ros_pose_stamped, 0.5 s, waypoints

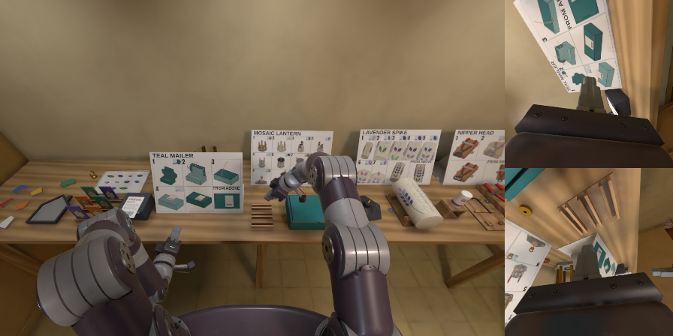R 586 -65 140, 15 50 -85, -95 31 1, 0. L 430 295 137, 98 2 -20, -18 51 -84, 0. Base. Camera 25 6 864, 72 0 -70, 0 -100 0
right_pose: {position: {x: 0.5862, y: -0.0646, z: 0.1401}, orientation: {x: -0.565, y: 0.778, z: 0.165, w: 0.217}}
right_gripper: {position: 0.0000}
left_pose: {position: {x: 0.4297, y: 0.2952, z: 0.1367}, orientation: {x: -0.390, y: 0.671, z: -0.307, w: 0.551}}
left_gripper: {position: 0.0000}
base: {forward: 0.0000, left: 0.0000, turn_left: 0.000}

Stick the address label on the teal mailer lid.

right_pose: {position: {x: 0.5864, y: -0.0672, z: 0.1398}, orientation: {x: -0.565, y: 0.778, z: 0.166, w: 0.218}}
left_pose: {position: {x: 0.4298, y: 0.2927, z: 0.1373}, orientation: {x: -0.390, y: 0.671, z: -0.306, w: 0.551}}
left_gripper: {position: 0.0001}
base: {forward: -0.0018, left: 0.0105, turn_left: 0.000}
